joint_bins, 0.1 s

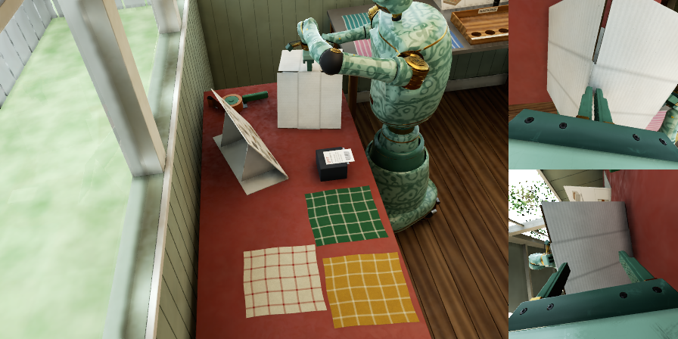R joints -21 48 17 107 164 -73 13, 379 -308 134, 45 89 1, 1 0 -100, 90. L joints 117 7 -95 93 137 -91 101, 427 -69 248, -3 -18 -98, -17 -97 18, 6. Torso joints 293. Base. Camera 606 1687 1353, 6 -72 -70, -99 3 -11

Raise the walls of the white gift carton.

128 128 128 128 128 128 128 209 129 131 128 130 129 127 128 18 128 128 128 128
